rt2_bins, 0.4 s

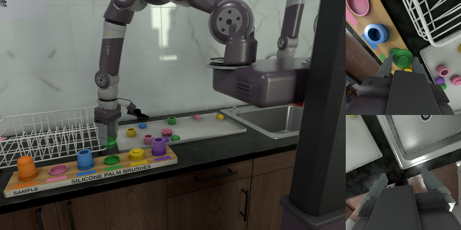R 327 -244 200, 13 -3 -99, -21 -98 0, 94. L 340 511 103, 7 7 -99, 76 -66 1, 53. Base. Camera -492 554 451, 89 -32 -31, -34 -94 -2

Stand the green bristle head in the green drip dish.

0 128 128 128 128 128 128 0 120 141 118 128 126 137 123 128 128 128
